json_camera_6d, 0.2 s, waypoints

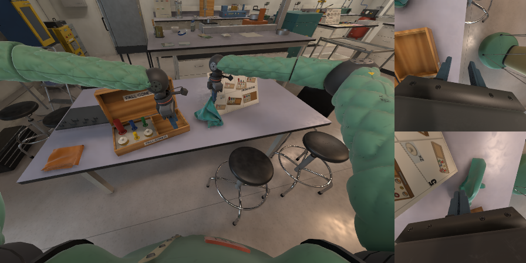R 106 -208 836, 1 69 73, 28 70 -66, 2. L -103 -42 617, 21 66 72, 11 72 -69, 40. Base. Head 0 46. Camera 624, 0 -69 -72
{"right": {"position": [0.106, -0.208, 0.836], "rotation": [0.961, -0.205, 0.185, 0.277, 0.697, -0.662], "gripper": 0.002}, "left": {"position": [-0.103, -0.042, 0.617], "rotation": [0.973, -0.219, -0.079, 0.106, 0.720, -0.686], "gripper": 0.040}, "base": [0.000, 0.000, 0.000], "head": [-0.001, 0.798]}

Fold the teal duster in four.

{"right": {"position": [0.109, -0.214, 0.830], "rotation": [0.962, -0.200, 0.188, 0.274, 0.696, -0.664], "gripper": 0.000}, "left": {"position": [-0.103, -0.042, 0.617], "rotation": [0.973, -0.218, -0.078, 0.106, 0.720, -0.686], "gripper": 0.041}, "base": [0.000, -0.001, -0.001], "head": [-0.002, 0.798]}
